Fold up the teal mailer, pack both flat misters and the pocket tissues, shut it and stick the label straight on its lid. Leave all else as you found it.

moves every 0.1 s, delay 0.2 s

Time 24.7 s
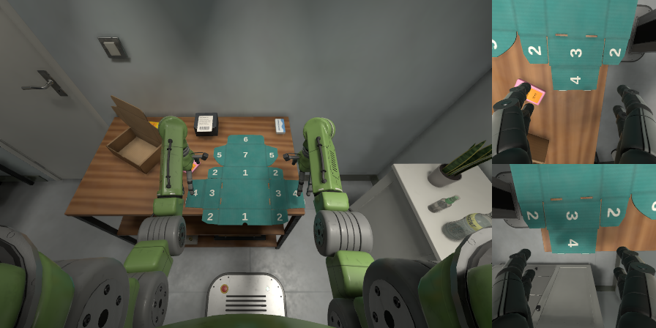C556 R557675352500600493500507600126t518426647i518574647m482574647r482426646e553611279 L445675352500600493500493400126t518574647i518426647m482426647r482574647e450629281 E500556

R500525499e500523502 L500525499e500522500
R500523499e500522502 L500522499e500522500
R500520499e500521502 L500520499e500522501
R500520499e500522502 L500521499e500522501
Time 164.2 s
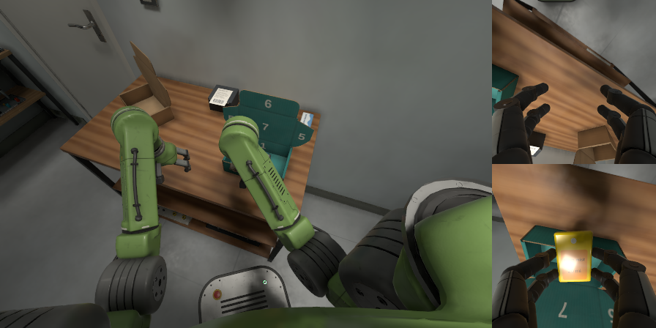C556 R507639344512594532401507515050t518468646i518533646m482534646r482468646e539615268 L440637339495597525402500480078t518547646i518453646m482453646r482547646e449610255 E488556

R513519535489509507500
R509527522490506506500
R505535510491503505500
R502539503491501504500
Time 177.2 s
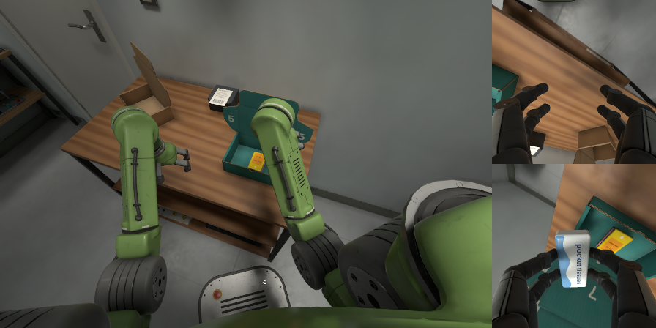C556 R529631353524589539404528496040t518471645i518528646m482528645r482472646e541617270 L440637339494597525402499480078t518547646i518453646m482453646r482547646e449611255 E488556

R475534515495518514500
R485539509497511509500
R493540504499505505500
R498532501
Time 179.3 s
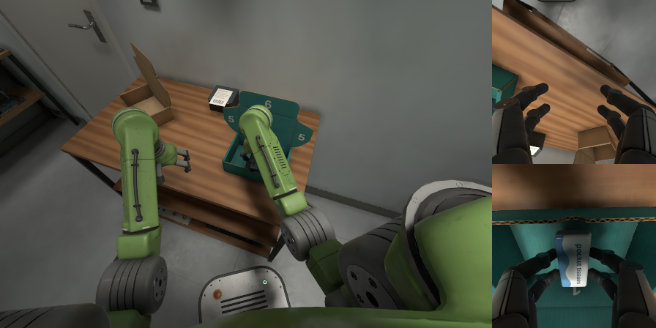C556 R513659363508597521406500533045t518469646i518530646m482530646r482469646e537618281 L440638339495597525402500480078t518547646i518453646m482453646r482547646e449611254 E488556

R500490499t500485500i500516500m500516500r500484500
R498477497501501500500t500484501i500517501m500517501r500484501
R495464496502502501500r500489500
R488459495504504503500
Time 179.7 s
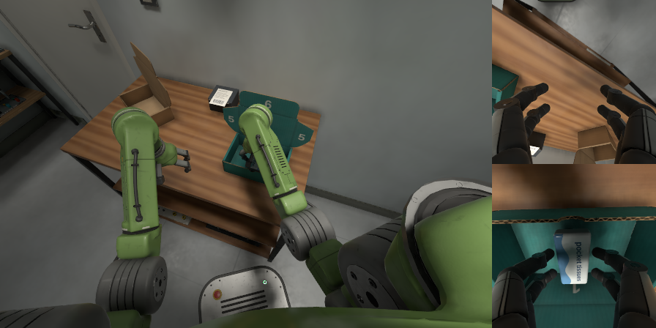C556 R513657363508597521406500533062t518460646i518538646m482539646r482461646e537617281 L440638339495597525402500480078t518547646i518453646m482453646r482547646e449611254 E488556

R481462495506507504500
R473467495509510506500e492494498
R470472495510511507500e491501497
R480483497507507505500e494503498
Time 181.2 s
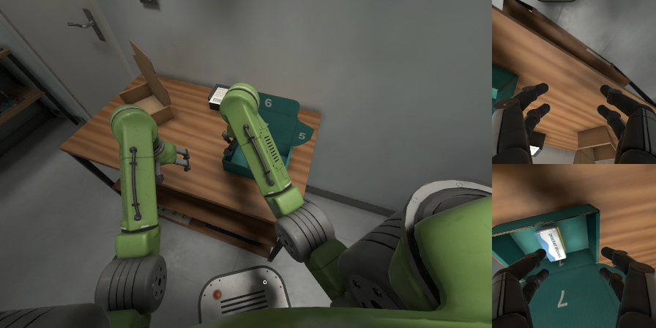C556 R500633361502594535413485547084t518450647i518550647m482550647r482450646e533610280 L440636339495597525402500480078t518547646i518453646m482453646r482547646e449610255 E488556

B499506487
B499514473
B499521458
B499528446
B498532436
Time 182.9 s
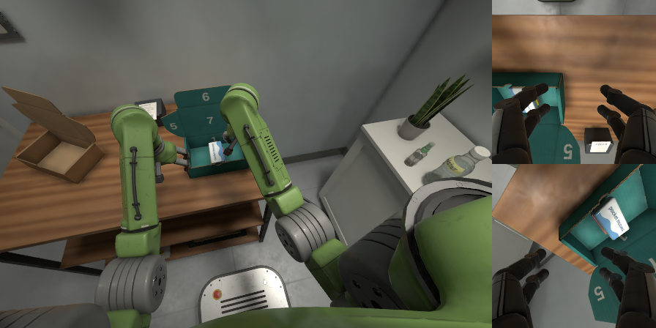C556 R500633361503594535413485547084t518450647i518550647m482550647r482450646e534610280 L440636339495597525402500480078t518547646i518453646m482453646r482547646e450610255 E488556

hold
hold
hold
R488493501500507499500 L496499500504481494500t500497500i500502500m500502500r500498500e499507500
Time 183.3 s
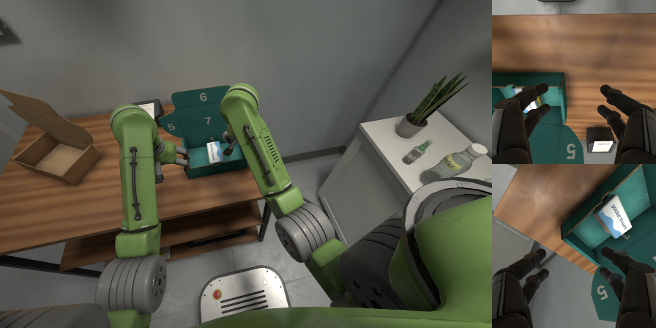C556 R499633360502594535413485547084t518450647i518550647m482550647r482450646e533610280 L440636339494597525402499480078t518547646i518453646m482453646r482547646e449610254 E488556

R478487503501515498500 L494498501507461488500t500492500i500507500m500508500r500492500
R472484505502518498500 L493498501508452485500t500498500i500502500m500502500r500498500
R472484505502518498500 L493498501508452484500t500491499i500513499m500513499r500487499
R474484504503517499500 L493498501508453483500t500498500i500502500m500502500r500498500
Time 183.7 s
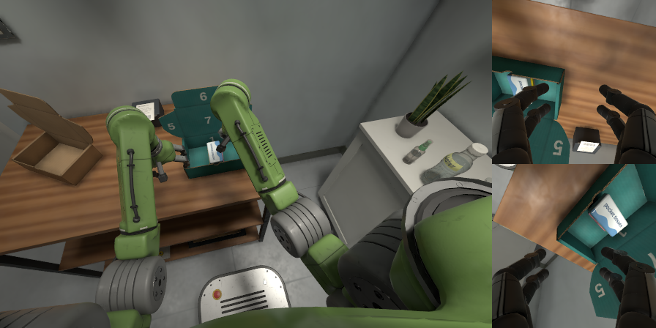C556 R495630361507593535418486555084t518450647i518550647m482550647r482450646e529606282 L439635339495596528411509455073t518544646i518455646m482455646r482545646e449611254 E488556

R477484504505516500500 L493498501508453482500t500495500i500505500m500505500r500495500
R481485505508514503500 L493498501508453481500t500492500i500511499m500511499r500489499
R484485506511512506500 L493498501508454480500t500481497i500527494m500527494r500473494
R488484506513509509500 L493497501508455480500t500497500i500504500m500504500r500496500
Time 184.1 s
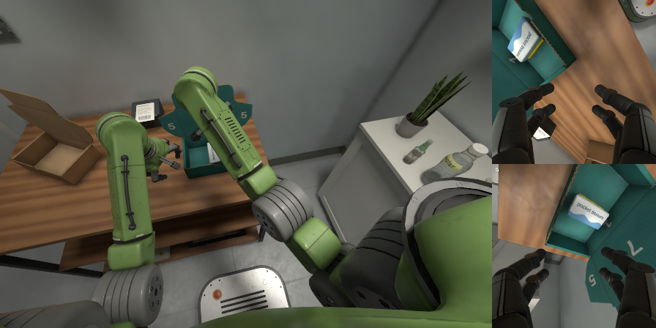C556 R485623364518592536434485573084t518450647i518550647m482550647r482450646e520597288 L436635340496593536464532413061t518539646i518462646m482462646r482538646e449610249 E488556

R492484505515507512500 L493498501508455479500t500506501i500491502m500490502r500509502
R496484506517505514500 L494498501508455477500r500515503
R499485506519504516500 L495498501508456476500
R501485507520503517500 L496499505509457476500m500497500
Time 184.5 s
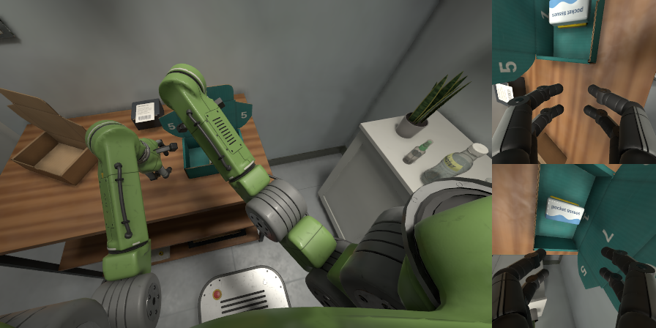C556 R479617367514586549448464578084t518450647i518550647m482550647r482450646e518599287 L432634341496590544534542416043t518531646i518472646m482472646r482528646e449610245 E488556

R501485507520502518500 L499501511510458477500
R501485508519501518500 L507504523515461479500
R500486509518501517500 L515508534519464481500
R499488512516501516500 L520512543522468484500
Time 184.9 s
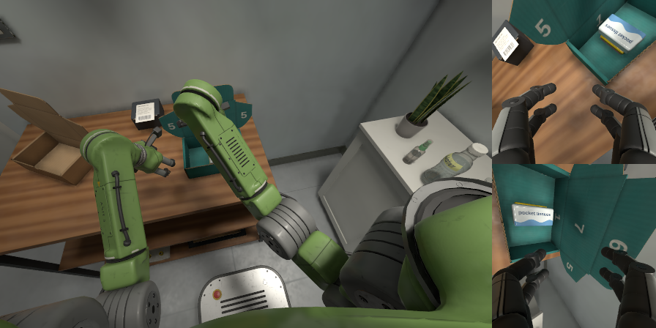C556 R478610371497571570464434566084t518450647i518550647m482550647r482450646e524608280 L430634345496585553588528461054t518535647i518465647m482464647r482536646e449611242 E488556

R498490514514500514500 L522516546522473486500
R497492517512500511500 L519523540518481489500
R497494519509500509500 L514530532512488493500
R495496522506500506500 L508537524507495497500
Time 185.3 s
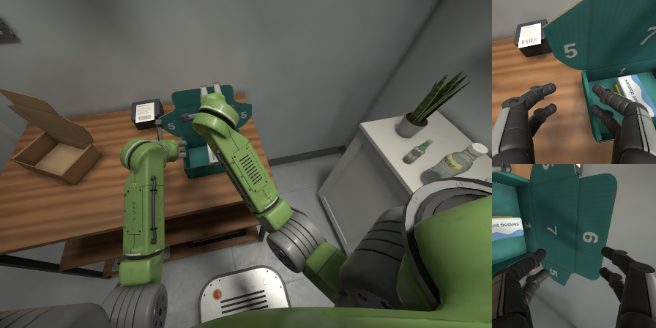C556 R477605376484551584483414549084t518450647i518550647m482550647r482450646e529616276 L437638362486569571599509512055t518535647i518465647m482464647r482536646e451617244 E488556

R494501526 L504539518
R494508525 L502532509501500500500
R495515521502499500500 L501521502
R498519511504499501500 L500514499
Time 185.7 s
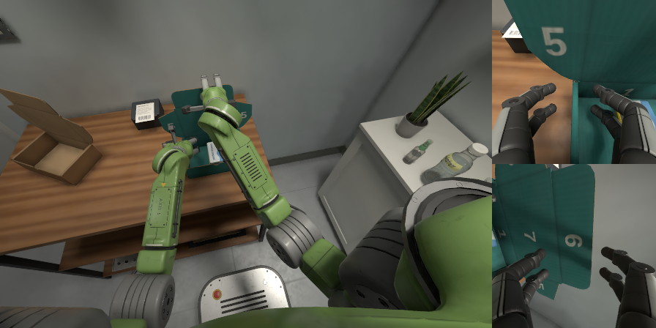C556 R474603386480542588491409541084t518450647i518550647m482550647r482450646e528617279 L440652373482562577597500523055t518535647i518465647m482464647r482536646e451623248 E488556

R500520502506500502500 L501511498
R502517495513501503500 L501507499
R503513491521500505500t501500499
R504511488527500506500
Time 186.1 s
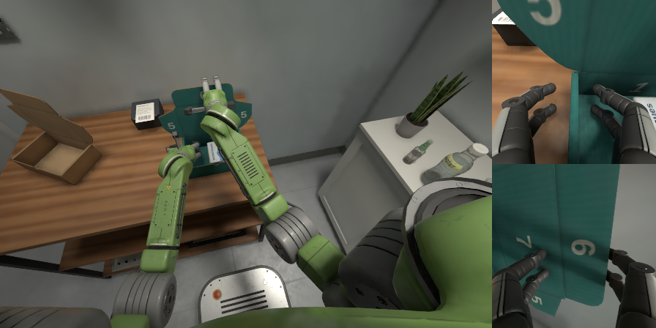C556 R473610392479538590492407537084t518450647i518550647m482550647r482450646e529620280 L440659374482562577597500523055t518535647i518465647m482464647r482536646e451625249 E488556

R504511488529500506500r500500501 L500505499
R502513491525500505500i500497500m500496500
R502515493520499504500i500496500r500498501
R502515495517499503500m500495500
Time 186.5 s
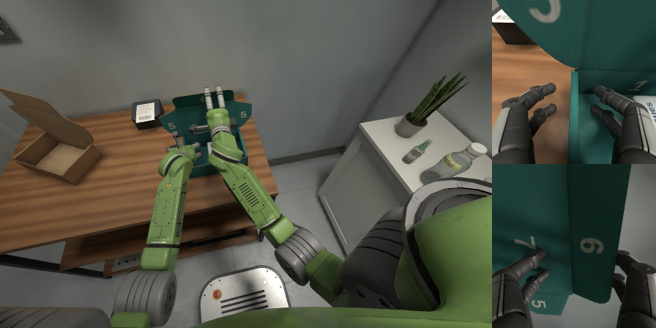C556 R474613388478504597499400504087t519450646i518553646m482553646r482451646e535632271 L440659375482562576597499523055t518535647i518465647m482464647r482536646e451624251 E488556

R501514495515500503500i500495500m500495500r500494500
R501514496514500503500m500494500
R501513496512500503500i500494501r500495501
R501513496508500502500m500495501r500494501e500505500 Le500521498
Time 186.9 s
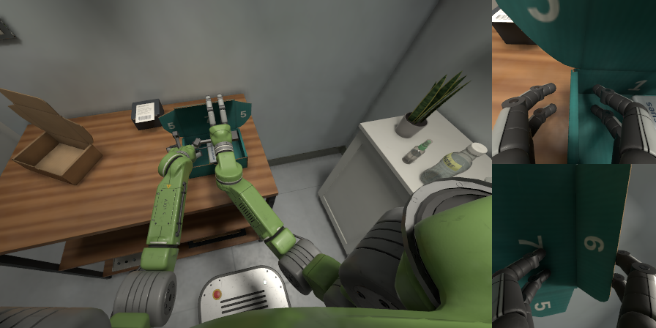C556 R475617385478480595504402480086t519450646i518552646m482552646r482453647e538640267 L440659375482563576597499523055t518535647i518465647m482464647r482536646e451624250 E488556

R501513496t499500501r500494500
R502514495496500499500
R502512494488500498500
R502511492483500496500r500502500
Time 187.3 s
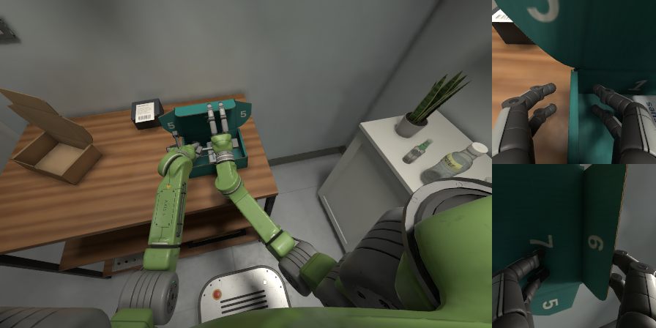C556 R475622383478469593507405470083t519450646i518550647m482549646r482449648e538643266 L440659374482563576597499523055t518535647i518465647m482464647r482536646e451629250 E488556

R502510492480501495500e506491492
R502510494478501495500e503491495
R501507495478500495500i500495500
R501498493483499496500
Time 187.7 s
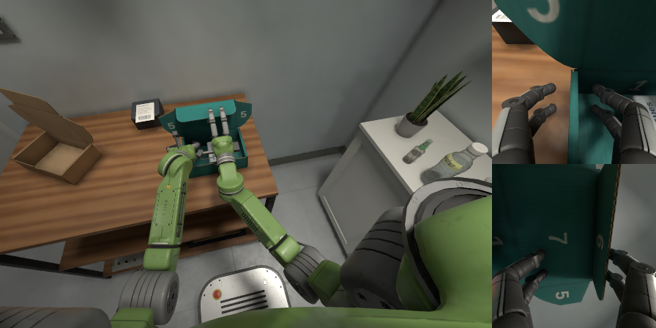C556 R476626380478490597502401490084t518450647i518551647m482551647r482448647e541641263 L440659375482563576597499523055t518535647i518465647m482464647r482536646e451629251 E488556

R502487491487500497500m500495500
R502479493489500498500i500495500
R500475496489500498500
R500471499488500498500
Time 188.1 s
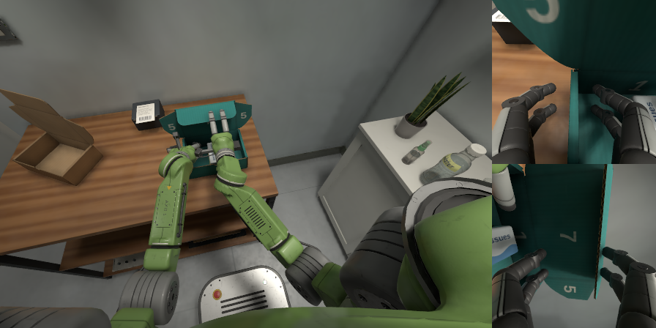C556 R477627377478515596496401514083t518450647i518550647m482550647r482449647e541637262 L440660374482563576597499523055t518535647i518465647m482464647r482536646e451629250 E488556

R500470499488500497500
R500479499492500498500i500501500m500502500
R500491499i500503500m500503500
Ri500504500m500503500
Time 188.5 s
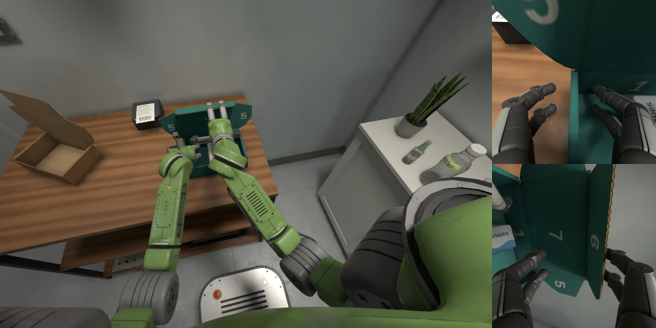C556 R477617376478531592493405530080t518450647i518546647m482546647r482449647e537632267 L440660374482563576597499523055t518535647i518465647m482464647r482536646e451629250 E488556

Rm500502500
R501499498t501503500i500497500m500497500r500501500 Lt500497500i500503500m500503500r500497500
R505496488t501509500i500490500m500491500r500507500 L499502499t500492500i500509500m500508500r500492500
R511492478499500500500t500512500i500488500m500488500r500511500 L499501499t500488500i500512500m500512500r500488500e500505497
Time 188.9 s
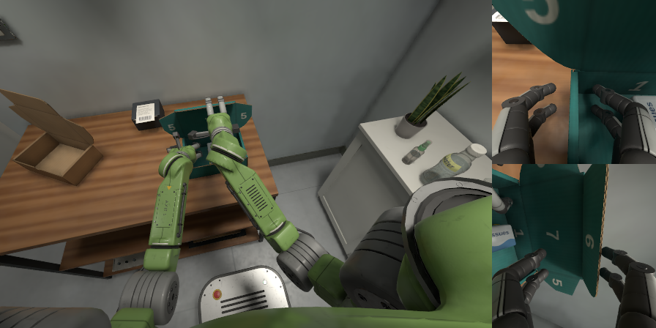C556 R477615376479534592492406533083t518450647i518549647m482549647r482449647e536630268 L440660374482563576597499523055t518535647i518465647m482464647r482536646e451629250 E488556

R516491478496499501500i500488500m500488500r500511500e513496486 L500500498t500496499i500505499m500505499r500495499e500507497
R519494485493498501500t500506500i500488500m500488500r500511500e507496493 L500499498t500487497i500519495m500519495r500481495e500504498
R521495492489497502500t500508500i500488500m500488500r500512500e507490497 L500497499t500497500i500503500m500504500r500497500e500502498
R523497496487496502500t500512500i500488500m500488500r500512500 L500495499t500493499i500510498m500510498r500490498
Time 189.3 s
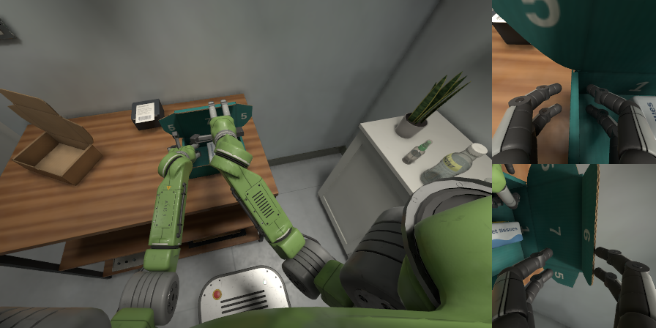C556 R481612369478536591492407535061t518461647i518538647m482538647r482458647e539630264 L440659374482563576597500523036t518526646i518474647m482473647r482527646e451630250 E488556

R526497501484496502500t500512500i500495500m500495500r500512500 L500490498t500503501i500495502m500495502r500505502
R528499506481495503500t500506500i500495500m500495500r500506500 L501485495t500503501
R529499509480494504500t500502499r500503499 L502470490r500505502
R528500510480493504500t500506498i500490498m500490498r500508498 L502457487500501501500
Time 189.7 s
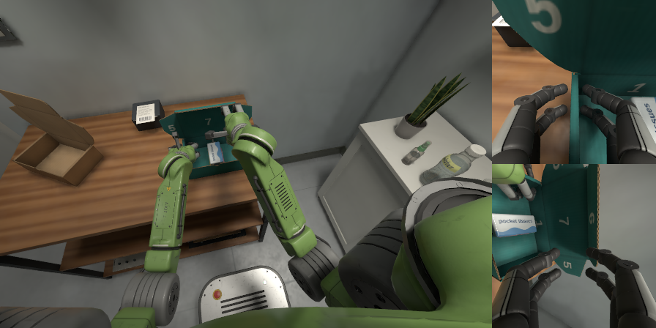C556 R490612367472551581492414551036t518473647i518525647m482525647r482472647e542626264 L440659374482562576597500523021t518519645i518483645m482482645r482518645e451631249 E488556

R527500512479493504500t500502500i500499500m500499500r500502500 L499453485496506502500
R525500513479494504500 L493458486492511503500i500499500
R521500516479494504500 L485466487487519505500
R517501520480493505500t500499500r500499500e506474547 L479473488483527506500e494488513
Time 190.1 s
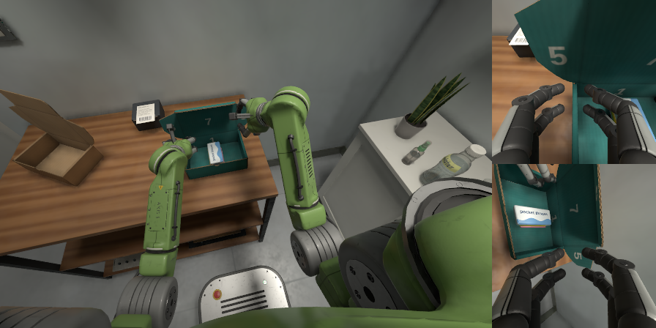C556 R502613371462570560491432573024t518479646i518519646m482519646r482479646e542617275 L440644369484563576598501520029t518523646i518478646m482477646r482523647e451627248 E488556

R513501523480493505500 L476476489483533506500
R510503526480493505500 L475477492484536504500
R506502528480493505500 L477478499487538502500
R504503529480494505500 L479479507490538501500
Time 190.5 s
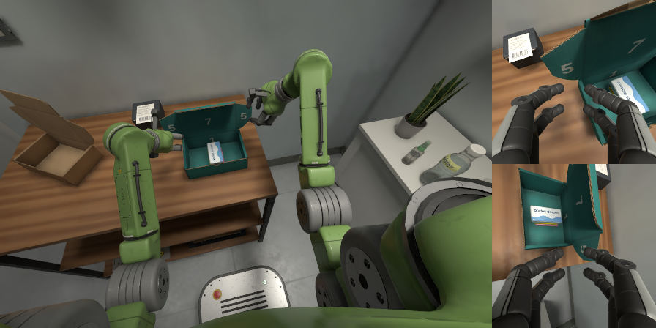C556 R509614379453582534487456589029t518477647i518522647m482522647r482477647e544605294 L434632364503576565598510484030t518523646i518477647m482477646r482523647e446620256 E488556

R502503527482495505500 L481480515494537499500
R500504524485495505500 L484482520496536497500
R498506521487496504500e502478542 L487484521499534495500
R497506518489496504500e501483539 L489485521501531493500
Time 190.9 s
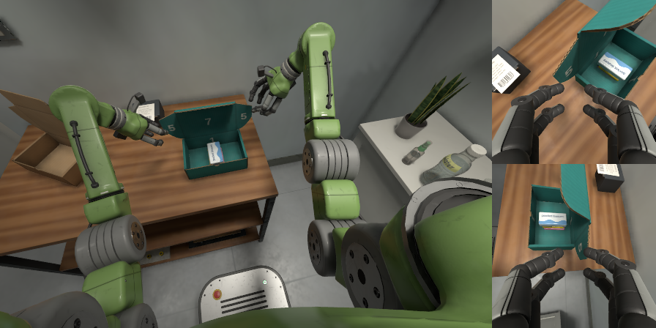C556 R511615390445583505480482596029t518477647i518522647m482523647r482477647e547587314 L426624365531585543576506435030t518523646i518477647m482477646r482523647e434604274 E488556

R495509512491497503500e499489529 L495492519502526493500
R492511505495499502500 L503502517503520495500e486476532
R491512499 L508508511502512496500e494488520
R495505498500500500500 L506503504502505498500
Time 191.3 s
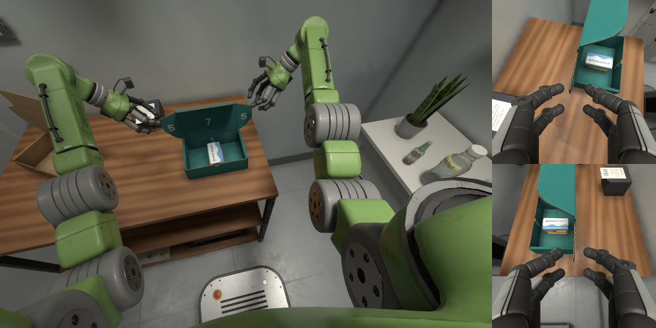C556 R510618397441579486474497597029t518477647i518522647m482523647r482477647e548579328 L422619373554581523540500408030t518523646i518477646m482477646r482523647e422587291 E488556

hold
hold
R501499498
hold
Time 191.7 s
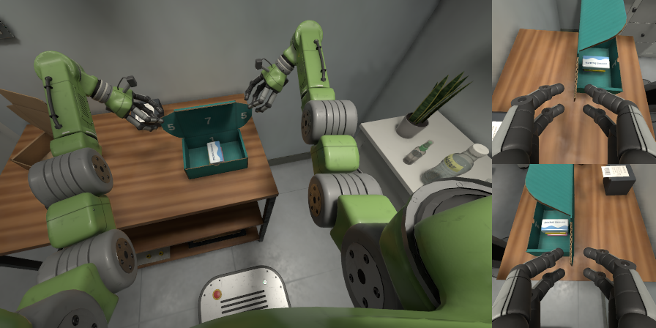C556 R507621397440579484474500597029t518477647i518522647m482523647r482477647e546579330 L424621377559578518529501404030t518523646i518477646m482477646r482523647e421583296 E488556

hold
L501499500
hold
hold
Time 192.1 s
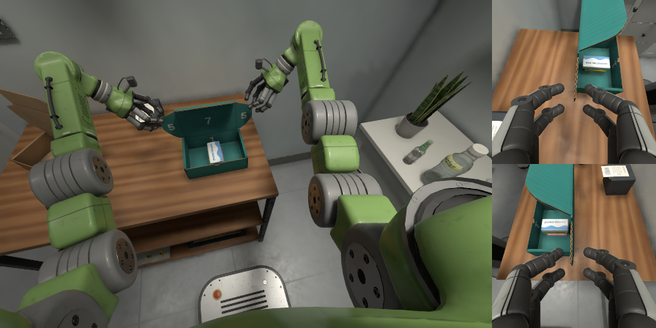C556 R507621397440579485474499597029t518477647i518522647m482523647r482477647e546579330 L424621377559579519529501404030t518523646i518477646m482477646r482523647e421583296 E488556

hold
R494508496501505500500t500503500i500497500m500497500r500503500 L506508502500503501500t500497500i500503500m500502500r500497500
R488516494502509500500t500505500i500495500m500495500r500505500 L512516505501505501500t500495500i500505500m500504500r500495500
R486518494t500505500i500495500m500495500r500505500 L514518505501504500500m500504500r500495500
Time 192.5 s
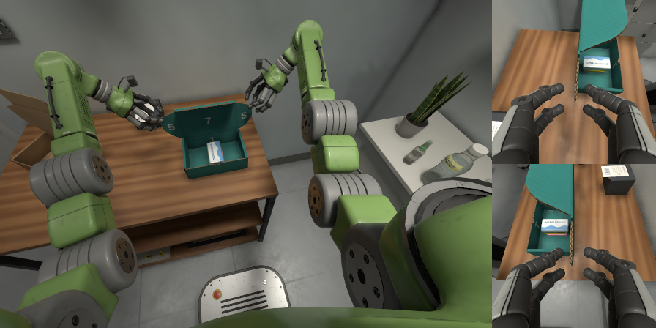C556 R507621398440579485475499597029t518477647i518522647m482523647r482477647e546579330 L424621377559579519529501404030t518523646i518477646m482477646r482523647e421583296 E488556

R488513496t500505500i500495500m500495500r500505500 L511514503501502500500t500495500i500505500m500504500r500495500
R493509497t500505500i500495500m500495500r500505500 L507509500t500495500i500505500m500504500r500495500
R496505497t500505500i500495500m500495500r500505500 L504505499t500495500i500505500m500504500r500495500
Rt500505500i500495500m500495500r500505500 L502500499t500495500i500505500m500504500r500495500
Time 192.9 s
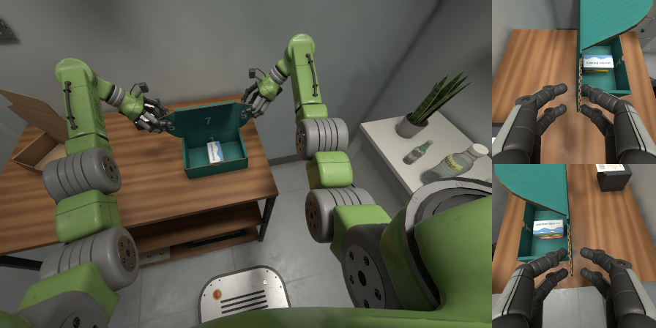C556 R502628396439579491482498598017t518484647i518517647m482517647r482483647e544588325 L429628379559579516524502403018t518517646i518483647m482481646r482517647e423586298 E488556

Rt500505500i500495500m500495500r500505500 Lt500495500i500505500m500504500r500495500
Rt500505500i500495500m500495500r500505500 Lt500495500i500505500m500504500r500495500
Rt500505500i500495500m500494500r500505500 Lt500495500i500505500m500504500r500495500
Rt500505500i500494500m500494500r500505500 Lt500495500i500505500m500505500r500494500
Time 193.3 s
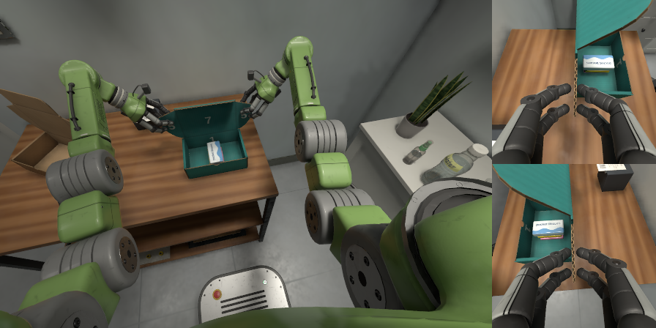C556 R501628396439579491482498598005t518490647i518511647m482511647r482489647e544589325 L430629380559579516524502403006t518511647i518489647m482486646r482511647e423587298 E488556

R501500498500502500500t500501499i500498499m500498499r500502499 L500499498500498500500t501500500i500505500m500505500r500495500
R501500494501509501500t500507496i500490495m500490495r500509495 L502500494501491500500i500500499m500505500r500499499
R501501489502518501500t500513493i500482490m500482490r500517491 L504501489503482500500t500497499i500503499m500501500r500497499
R501501484503526502500t500517491i500478488m500477487r500522488e501519479 L506501484504473500500t500490496i500511495m500509496r500489495e517548460
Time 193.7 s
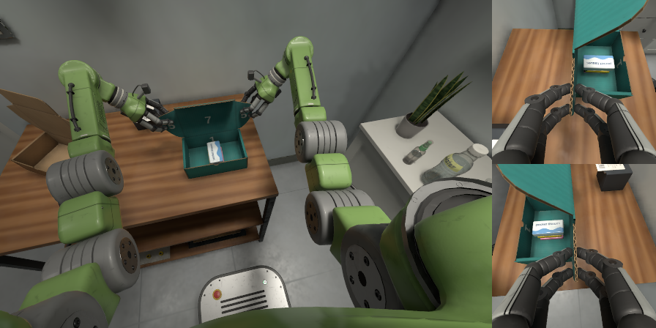C556 R501628396439579492484498599000t518492647i518508647m482508647r482492647e544589324 L430628380559579518526502404001t518508647i518491648m482490647r482507648e423587298 E488556

R500501480504532503500t500516492r500520490e500511476 L509501481504467499500t500485494i500520491m500517491r500481491e522553453
R498502478505537504500i500480489 L512502481505463498500t500483491i500524487m500524487r500478488
R495503476506541505500 L515503482506460497500m500524487r500480489
R492504478505541506500 L517504484507458496500
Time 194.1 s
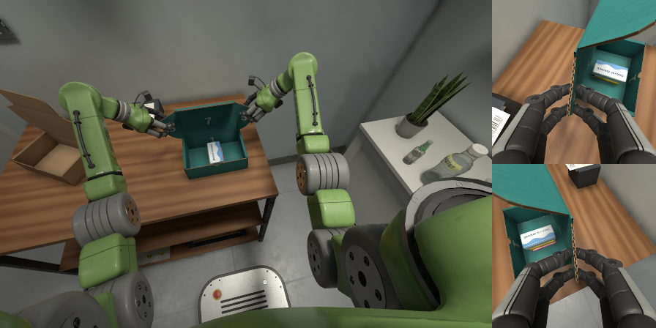C556 R502629391439577518522494597000t518493646i518506646m482507646r482494645e545599308 L432629375546577544562507422000t518506647i518493647m482490647r482504646e430604283 E488556

R489505481504541507500 L519505487507457495500
R487505484504541508500 L519505491507458494500
R485505486504540509500 L520505494507458494500
R485505489504538509500e497506480 L519504496507461494500e519514480
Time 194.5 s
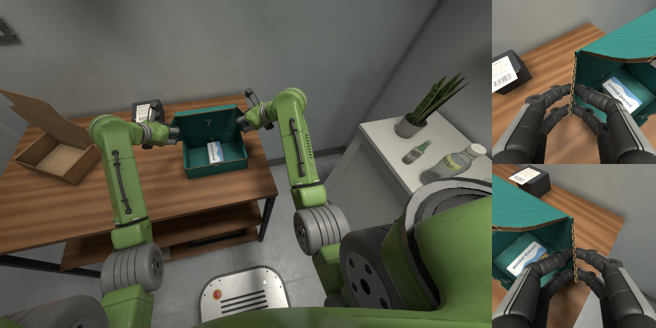C556 R499630385456570556573492568000t518493646i518506646m482507646r482494645e542611282 L437631370515570569595508471000t518506646i518493647m482491646r482504646e443619262 E488556

R485505491504534509500 L518504498508465494500
R489506490508523508500 L515506497511475496500
R493509489512512507500 L511508494514487499500
R497511488516505506500 L508510490516496502500
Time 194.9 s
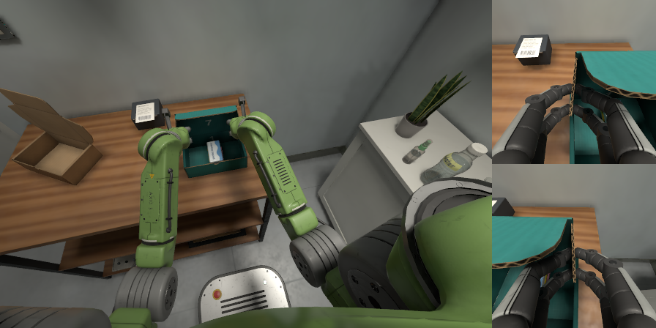C556 R494631381482563576597500523000t518494646i518507646m482507646r482494646e540614269 L443631369481563576597501523000t518506646i518493647m482491646r482504646e451624252 E488556

R500514487518501505500 L506513488518499503500
R501516488519500504500i500478488 L505515489520500504500
R501517489519500504500 L504515490520501505500
R502516491518499504500 L503515491518501505500
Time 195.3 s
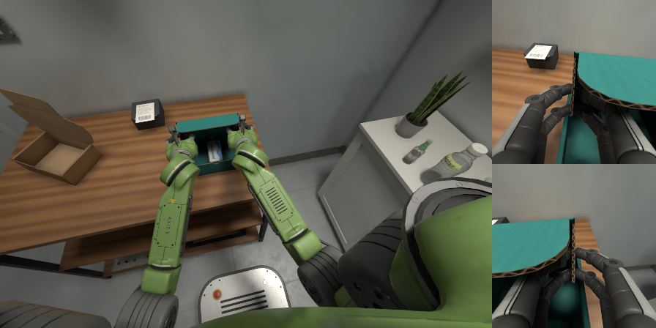C556 R494635377484543589599503517000t518494646i518507646m482507646r482493646e545621259 L445635365474544586595496531000t518505646i518492647m482491646r482504646e452630240 E488556

R502515493516498503500 L502514493516501504500
R503513495513496500500 L500511494512504506500
R504510497510494497500 L499508495508507507500
R504506498506495497500 L499505497504505506500
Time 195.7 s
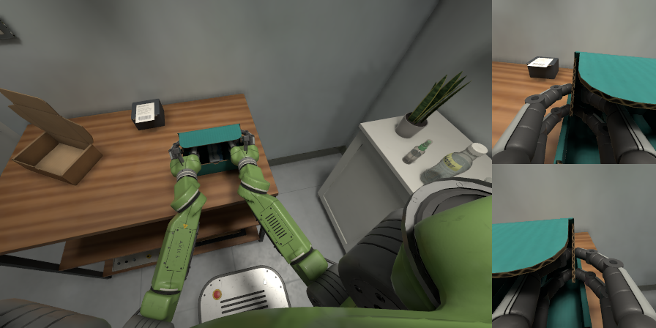C556 R495640374481521596598504519000t518494646i518507646m482507646r482493646e551629251 L446640362473520594596496529000t518505646i518492647m482491646r482504646e450636229 E488556

R502504499503498499500 L500502499m500524487r500481490
hold
hold
R499501499t500512494i500482491m500482491r500516492
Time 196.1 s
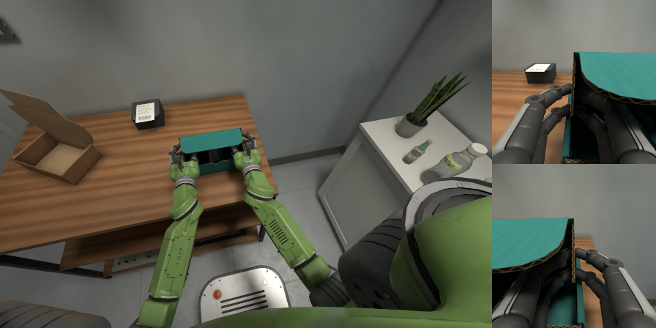C556 R496641373476514596597499524000t518494646i518507646m482507646r482494646e552631248 L445642361477514596597501523000t518505646i518492647m482491646r482505646e450637225 E488556

R499501499500501500500t500505498i500493497m500493497r500506497
R499501500t500499500i500501500m500501500r500499500
Rt500499500m500501500r500499500
Rt500498500i500501500m500501500r500499500
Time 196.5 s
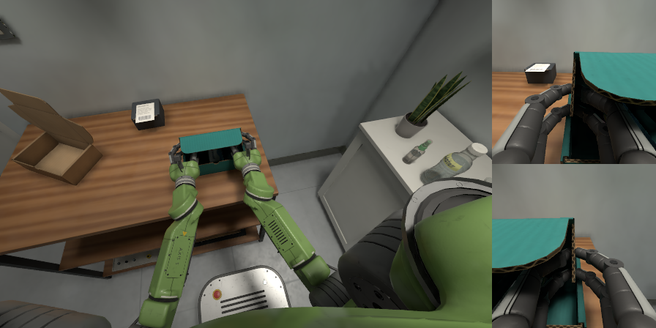C556 R496641373477514596597499523000t519493646i518508646m482507646r482493646e552632248 L445642361477514596597501524000t518505646i518492647m482491646r482505646e450637225 E488556

R500501499t500498500i500501500m500501500r500498500
R501500497t500495500i500504500m500504500r500495500
R502499493t500489500i500511499m500511499r500489500
R504497481t500485500i500517499m500518498r500484500
